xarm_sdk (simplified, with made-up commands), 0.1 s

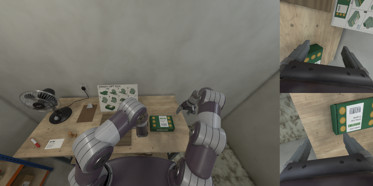R 509 -376 182, 1 16 -99, -2 99 16, 94. L 443 -9 167, 74 1 -67, 67 1 74, 93. Base. Camera 26 -2 879, 73 1 -69, 1 -100 0
right.set_servo_cartesian([508.6, -375.8, 181.9, 170.8, 0.5, -178.7])
right.set_gripper_position(850)
left.set_servo_cartesian([443.0, -9.0, 166.5, 132.2, 0.2, 91.0])
left.set_gripper_position(845)
base.move(0.0, 0.0, 0.0)

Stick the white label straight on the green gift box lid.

finish()
